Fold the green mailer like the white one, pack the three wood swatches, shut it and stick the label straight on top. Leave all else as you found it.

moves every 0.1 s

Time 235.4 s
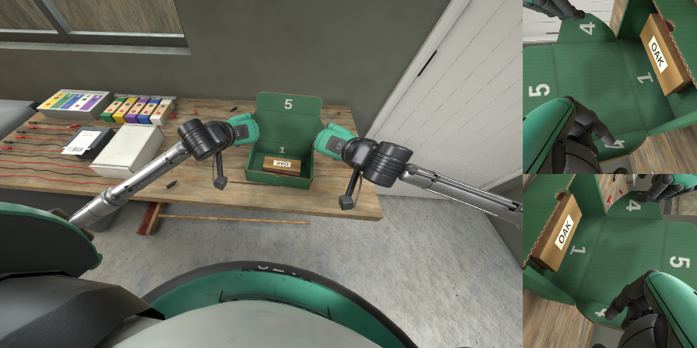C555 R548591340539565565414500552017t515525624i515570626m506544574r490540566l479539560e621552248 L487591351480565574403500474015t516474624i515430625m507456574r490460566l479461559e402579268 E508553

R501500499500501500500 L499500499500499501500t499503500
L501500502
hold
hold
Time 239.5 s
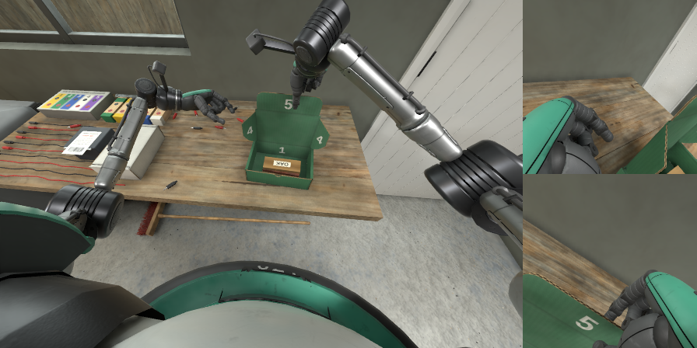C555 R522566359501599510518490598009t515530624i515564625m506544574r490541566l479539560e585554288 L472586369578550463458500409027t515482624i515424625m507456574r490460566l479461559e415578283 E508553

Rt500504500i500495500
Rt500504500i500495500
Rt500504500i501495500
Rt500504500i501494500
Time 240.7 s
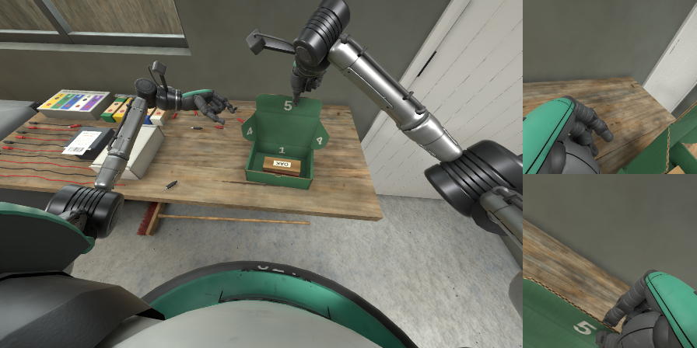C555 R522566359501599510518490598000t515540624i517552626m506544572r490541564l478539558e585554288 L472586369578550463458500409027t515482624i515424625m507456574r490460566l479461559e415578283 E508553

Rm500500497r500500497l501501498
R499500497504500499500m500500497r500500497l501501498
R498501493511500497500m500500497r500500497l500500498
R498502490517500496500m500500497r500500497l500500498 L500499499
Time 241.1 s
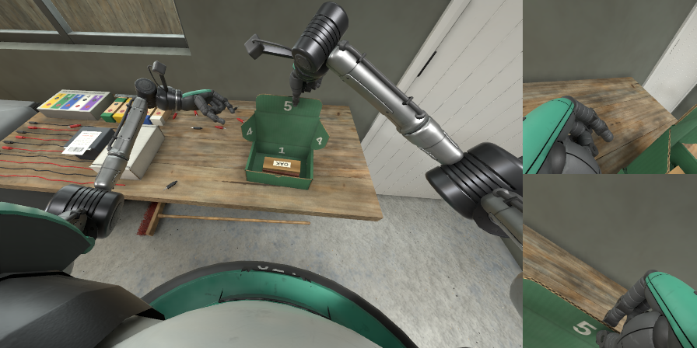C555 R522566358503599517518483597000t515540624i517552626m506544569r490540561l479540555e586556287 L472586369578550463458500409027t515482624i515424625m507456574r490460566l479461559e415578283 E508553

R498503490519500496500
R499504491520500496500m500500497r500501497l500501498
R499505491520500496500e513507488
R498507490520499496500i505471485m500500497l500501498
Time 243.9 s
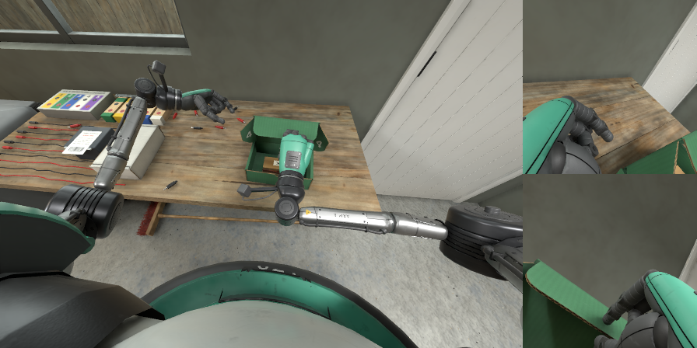C555 R518585341515547587509412546005t515534624i515564628m506545564r490542557l478541552e594573270 L472586369578550463458500409027t515482624i515424625m507456574r490460566l479461559e415578283 E508553

R503516505492500501500t500494500i500508495m500499506l501499506
R503514508492501501500i500501497m500500506r500500503
R504511513492501501500i501494499m500501505r500500502l501499504
R504509515493501501500i501490500r500500502l500500502e500495504
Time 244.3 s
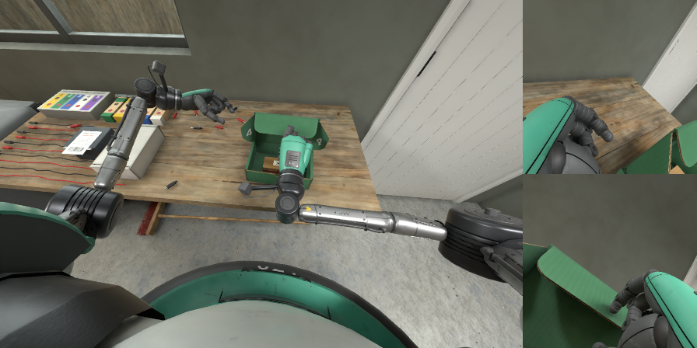C555 R518590343514554583510416554020t515526624i514580623m506543572r490540562l479539558e593573270 L472586369578550463458500409027t515482624i515424625m507456574r490460566l479461559e415578283 E508553

R503506512i501488501r500500502
R501501504i501489501m500500501r500500502l500500501
R499494491497500501500i501490501r500500502
R497485482495500501500i501491500
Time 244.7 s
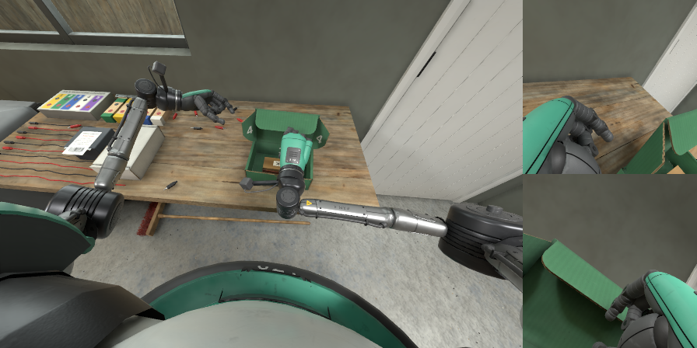C555 R519591344514559579511419558013t515527624i515567624m506543574r490540565l478539560e594572270 L472586369578550463458500409027t515482624i515424625m507456574r490460566l479461559e415578283 E508553

R496477483493500501500i500497501
R497473487492500501500i500501501
R496468481491500502500i500503501e501493507
R495466474491500502500
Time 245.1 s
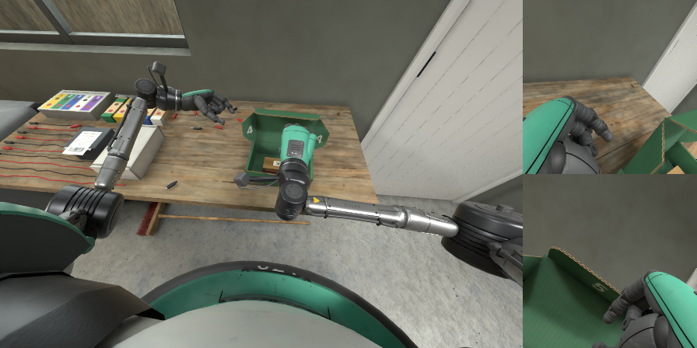C555 R518583339513566574512425565012t515527624i515565625m506543574r490540566l478539560e595571271 L472586369578550463458500409027t515482624i515424625m507456574r490460566l479461559e415578283 E508553

R495477479494500501500
R498490491
hold
hold
hold
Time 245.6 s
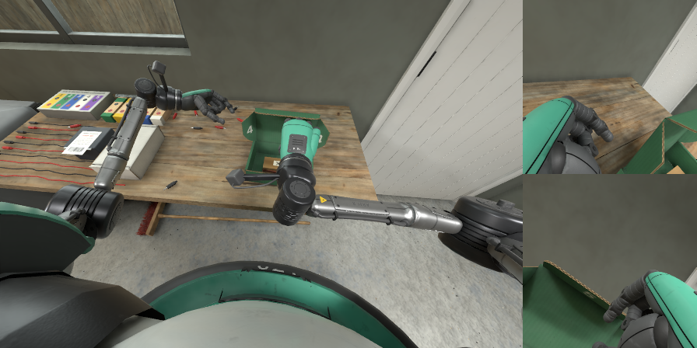C555 R517575332512572569513430571013t515527624i516566626m506543574r490540566l478539560e594570272 L472586369578550463458500409027t515482624i515424625m507456574r490460566l479461559e415578283 E508553

hold
R508500501498498504500t500497500i499503500 L503502499500497500500t500498500i500503500
R517501502495496509500 L507504499500494500500t500495500i500505500
R528502503493495513500 L511505499500492500500i500505500
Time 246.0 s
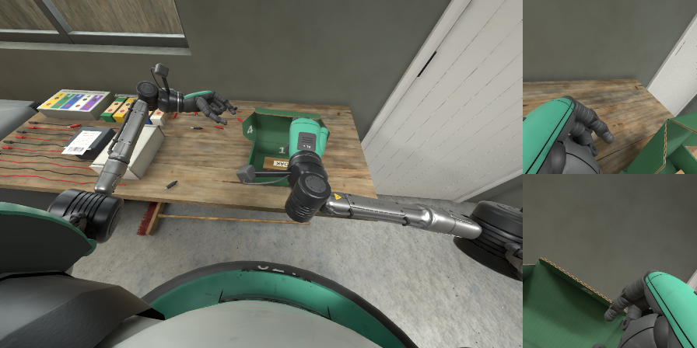C555 R521576332504575566515435574016t515525624i515568626m506543574r490540566l478539560e599569269 L474587369580550467462500407022t515480624i515428625m507456574r490460566l479461559e415579281 E508553

R533503503493494515500i500501500e545479466 L513505499500490500500i500504500
R536504503492493517500 L512505499500491500500t500501500i500501500
R536503503492492517500 L509504499500493500500t500492499i501509498m500500499r500500499l500500499
R535503503491492517500 L505502499500496500500t500500501i500501500m499500500r499500500l500500501
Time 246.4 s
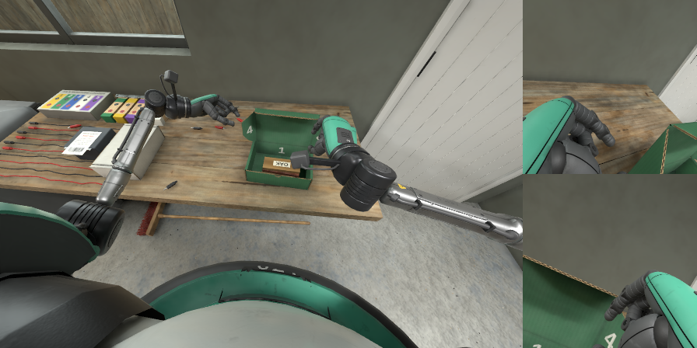C555 R534578334480581556521448583017t515524624i515569626m506543574r490540566l478539560e616559254 L478589369583550476473500404015t515475624i516433625m507456574r490460566l479461559e415583277 E508553

R535503504491493517500 Lt500497500i500504500l500500501
R535503504492493518500 Lt501489498i501511498m500500498r500500498l500499499
R535504505492493518500 Lt499500500i500498500m500500501r501500500l501500500
R534505505492492517500 Lt499502501l501500500
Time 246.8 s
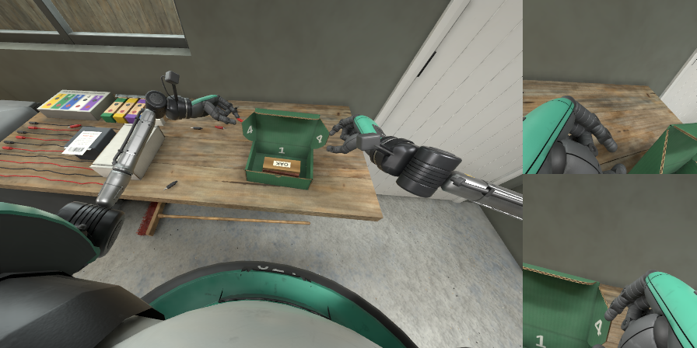C555 R547580335456579542523464591017t515524624i515569626m506543574r490540566l478539560e627544237 L478589369584550477474500404009t515471623i516437624m506456573r490460565l479461559e415583276 E508553

R532505507492492517500 Lr500500501l500500501
R528506509492492517500
R524506512492493517500 Lt500501500
R517506513494495514500
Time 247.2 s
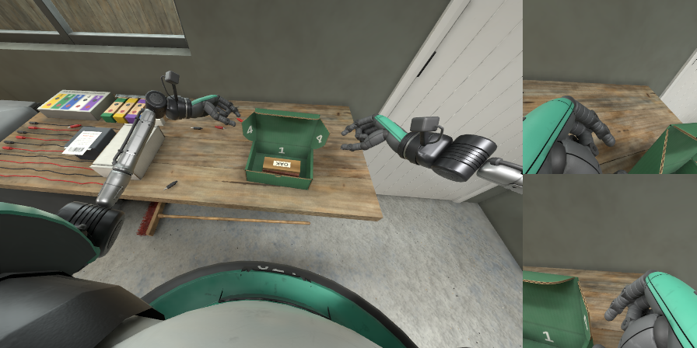C555 R557582339435571528519480596017t515524624i515569626m506543574r490540566l478539560e629537231 L478589369584550477474500404016t514475625i516431625m506456575r490460566l479461560e415583276 E508553

R511505513495496511500
R506506512496497509500
R506505512496497508500
R505507513495496508500
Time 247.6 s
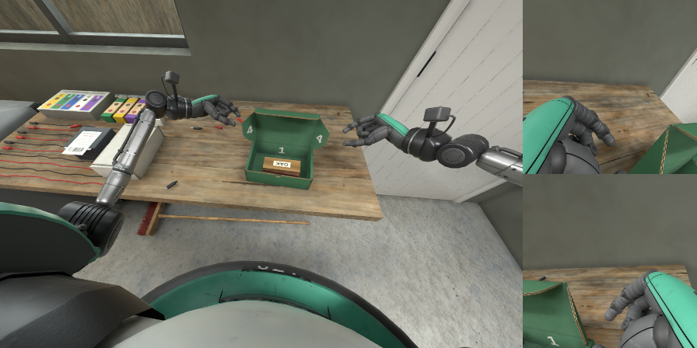C555 R559584343427564521517487598017t515524624i515569626m506543574r490540566l478539560e628537235 L478589369584550477474500404017t514475625i516431625m506456575r490460566l479461560e415583276 E508553

R504509516495496509500
R503510518495495510500
R503510517495495510500
R503508515496496510500
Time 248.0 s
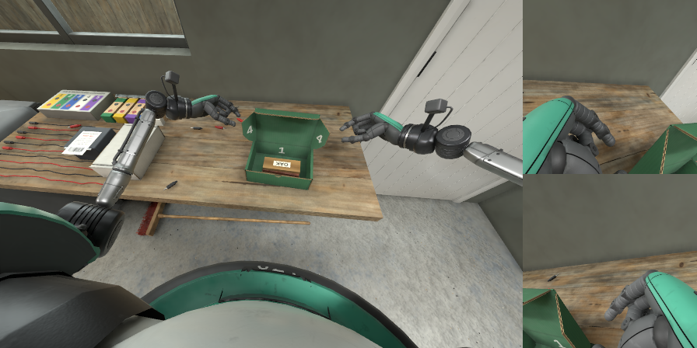C555 R561588350416554510510497599017t515524624i515569626m506543574r490540566l478539560e626544241 L478589369584550477474500404017t514475625i516431625m506456575r490460566l479461560e415583276 E508553

R501505511497497508500
R500502505
hold
hold
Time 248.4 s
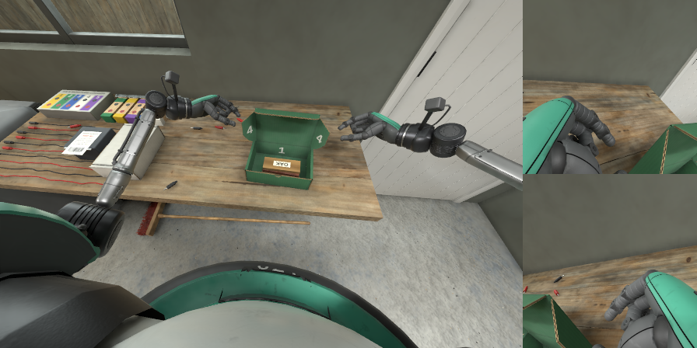C555 R561589352413549507509500600017t515524624i515569626m506543574r490540566l478539560e624549244 L478589369584550477474500404017t514475625i516431625m506456575r490460566l479461560e415583276 E508553

hold
R491500501 L510500497
R481500501 L521500494
R473500501 L528500491
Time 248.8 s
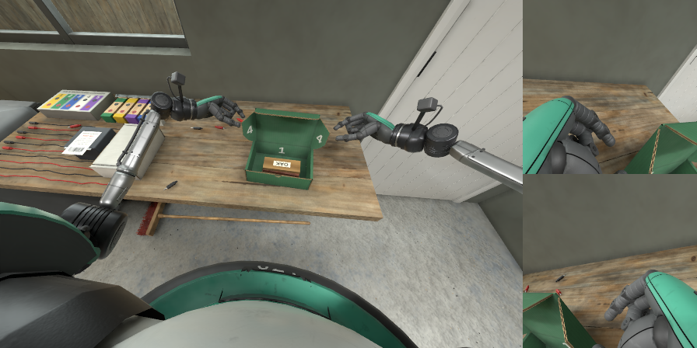C555 R556589352414550508509500600017t515524624i515569626m506543574r490540566l478539560e624549245 L483589368584550477474500404017t514475625i516431625m506456575r490460566l479461560e416584276 E508553

R471500501500501500500 L528499490
R472500501 L526499490
R474499502e498494512 L525500492
R476500502e497494514 L523501493t501501500
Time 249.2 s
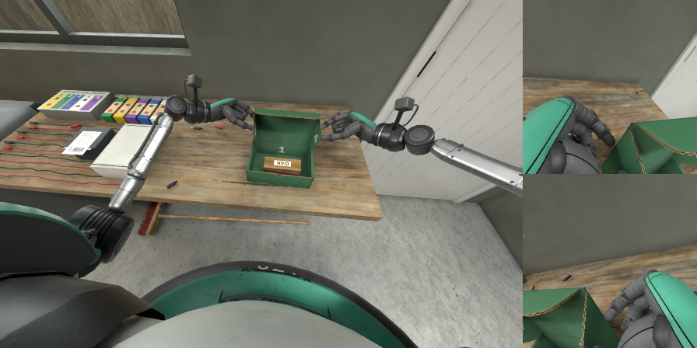C555 R545589353414550508509500600018t514523624i515569626m506543574r490540566l478539560e623548250 L494589364584550477474500404016t514475624i516431625m506456575r490460566l479461560e418586275 E508553

R478500503t501501500e497494513 L522501494
R479500503e496494514 L521500495t502501500
R478500503t501501500e495494515 L520500496t502500500
R482500501e496496511 L516499496t502499500
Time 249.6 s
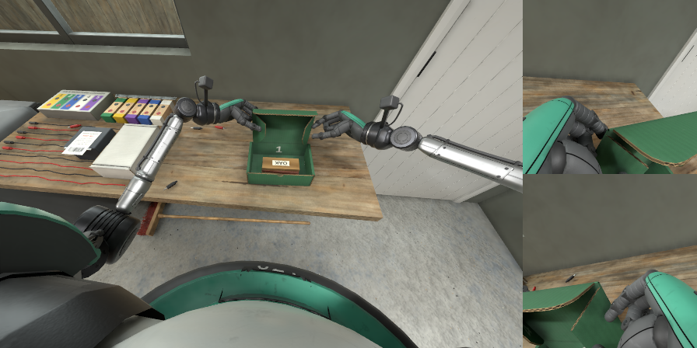C555 R540589354414551509511500599016t515524624i515568625m506543574r490540566l478539560e621545254 L499589363584550478474500403018t515477625i516431625m506457570r490460566l479461560e421587275 E508553

R486500499500498501500e497500507 Lm500499503
Ri500502500 Lt501497500m500500501
Lt500492499i500507499m500500499r500500499l500500499
Lt500491498i501508498m500500498r500500498l500500498
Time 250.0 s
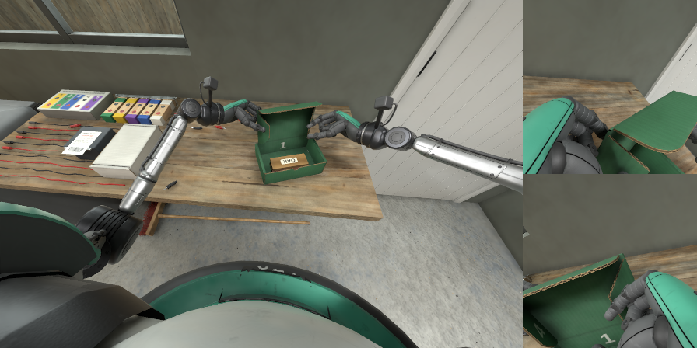C555 R536589354414550508509500600017t515524624i515569625m506543574r490540566l478539560e621545256 L502589362584550477474500403018t515476625i515429625m506457573r490460565l478461559e422587275 E508553

R500501501t500505500i500496500 L500501500m500500497r500500497l500500497
R500504503500501500500 L500504502500499500500i501508499m500500497
R500505503500502500500i500496500 L501505503500498500500m500500497r500499498l501500498
R501503504t500504500i500495500 L501504504r500499498
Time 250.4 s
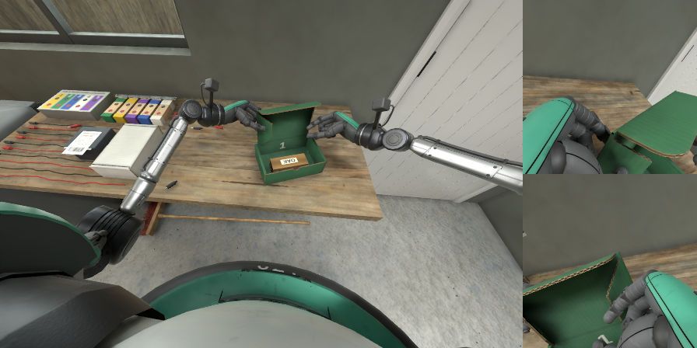C555 R536591355414550510511500599010t515529624i515564625m506543574r490540566l478539560e620545257 L502590363584550479475500403012t516473624i516435625m506457569r490459562l479461556e422587275 E508553

R501500503501501500500t500504500i500496500 L500502502501500500500t499494499i500505499l501499498
R500501501502500499500i500496500 L500502500503500500500t498492499i500506499m500500499r500499498
R499501496507500498500t500504500i501495500 L499502496507500499500t499491498i501507498m500499498l500499498
R498502489512500498500t500504500 L498504489512500498500t499490498i501508498r499499498
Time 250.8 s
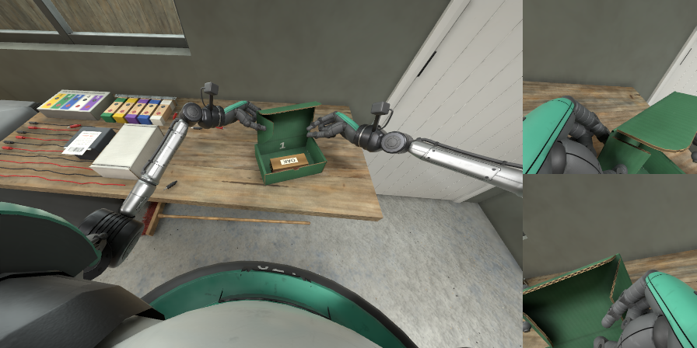C555 R536591354415550513511493599002t515534624i516558625m506543574r490540566l478539560e620545256 L502590363585550482475507403008t517469623i516436624m506456568r490458560l479459554e422588274 E508553

R497504483516500497500t500504500i501496500 L497505483516500497500t498490497i501511497m500499498r499499498
R496506480518500496500t499504500i500496500 L496507480519500497500t498490498i501511497m500500498l500500499
R495507480519500496500t500504500i500496500 L497510479520501497500t498491498i501511497m500500498r500499498l500500498
R495509482519500496500t500504500i500496500 L497512481520501497500t498491498i502511497m500500498l500499498
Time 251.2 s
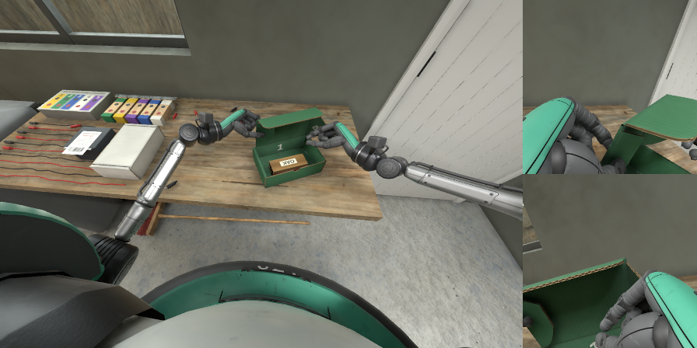C555 R535593347417549526510468594000t515538624i516554626m506543574r490540566l478539560e622547251 L501592356587549495476532408000t517463623i516440624m506456565r490457558l478459553e421593262 E508553

R496511483518499496500t500504500i500496500 L496514482518500497500t498492497i502513496r500499498
R497512484517500497500t500503500 L496516483516500497500t497492497i502513496m500499498
R497513486515500497500t500505498i501494498m500500499l500500499 L497517485515500497500l500500499
R497514488514500497500t501512496i502487496m500500497r500500498l501500497 L497518487515500497500i502513495r500500499
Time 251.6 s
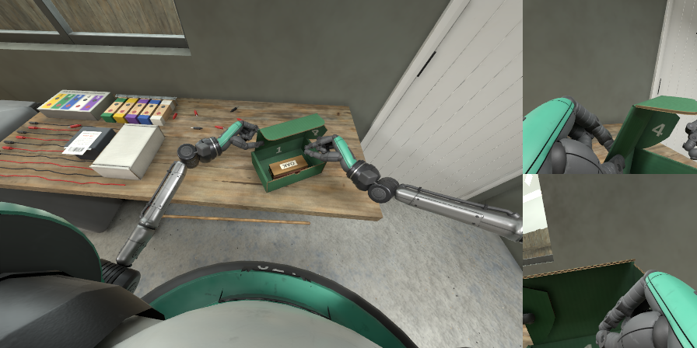C555 R534598342419546537508447584000t515540624i517552626m506543574r490540566l478539559e622551249 L500596350589545506479554418000t518460622i516441624m506455563r490457557l478458551e424597251 E508553

R498511491511499498500t501512496r500500497 L498516490512500498500
R498506495506499499500t501505499i501495499m500500497r500500497 Lt495495498
R499502500502500500500m500500497r500500497l500500498 L500508498t495496499
Rt500504498i501496498m500500497r500500497l500500498 Li502513496
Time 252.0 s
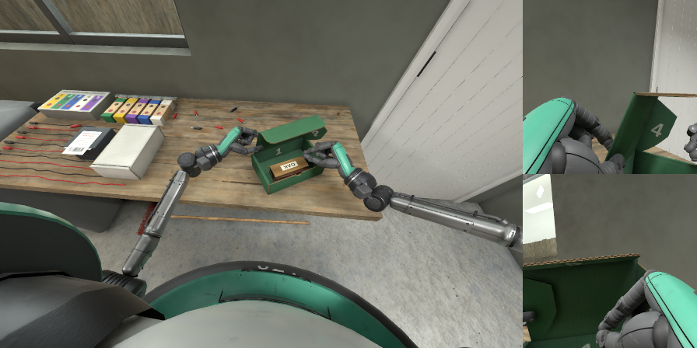C555 R534600340419543540507440579000t515540625i517551626m506543570r490540562l479539556e621554248 L500598349590542510480561423000t518460622i516440624m506455563r490457556l478458551e429598246 E508553

R500500501m500500497r500501498l500501498
Ri501496499 Lt495497499i502515495
Li502516494
Lt494497498
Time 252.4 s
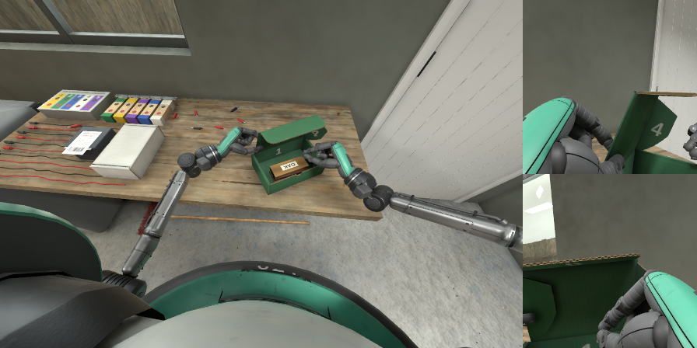C555 R534600340419543540507440580000t515541624i517552626m506543568r490541561l479540555e621554249 L500598349590542510480561423000t518460622i516440624m506455563r490457556l478458551e429598246 E508553

R501499501
Li503515495
Rm500500501 L500505499
Rt500504499 Lt495496499i502514495
hold
R500500500500500499500t500503499i500497499 Li502516494
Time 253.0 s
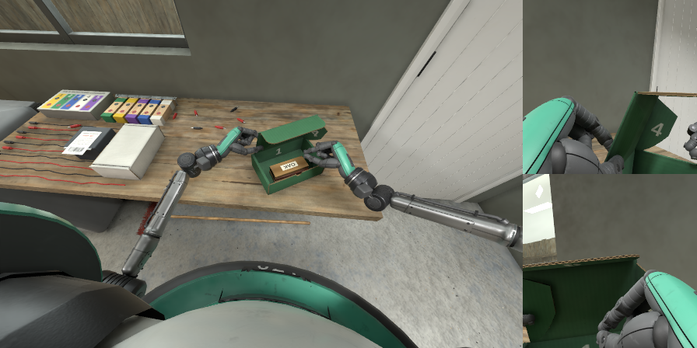C555 R534600340419543540507440580000t515540624i517551626m506543568r490541561l479540555e621553248 L500598349590542510480560423000t517460622i516440624m506455563r490457556l478458551e429598246 E508553

R502500498499500495500t500498499i499503500m500500501r500500501l500500501
R505499496499500491500t500489500i498514501m500500504r500500502l500499503
R508498494499501486500t500483500i497523502m500500505l501498503
R510497493499501482500i498519499m500500505r500500502l501499503
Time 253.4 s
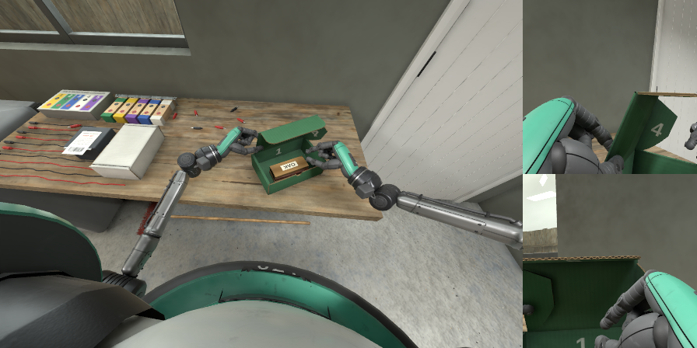C555 R536600339425553540501440580006t515531624i516562627m506543572r490540562l479539557e623551246 L500598349590542510480560423000t517460622i516440624m506455563r490457556l478458551e428598246 E508553

R509497492498501480500i499510499m500500502r500500502l500500502
R509498492498501480500m500500501
R508500493498500480500r500500502l500500501
R508501495499500480500 Lt495497498
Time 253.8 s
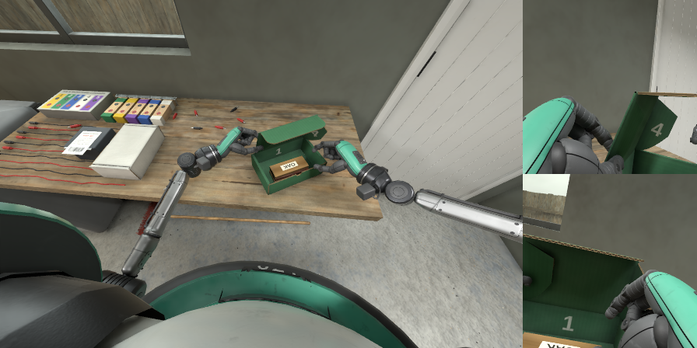C555 R540600335443572540486443581020t514522624i515572626m506543574r490540565l479539559e626545241 L500598349590542510480560423000t517460622i516440624m506455563r490457556l478458551e428598246 E508553

R507503496499501479500t500501500
R506505497498501479500 Li503516494
R505509499498501479500
R504513501498501480500
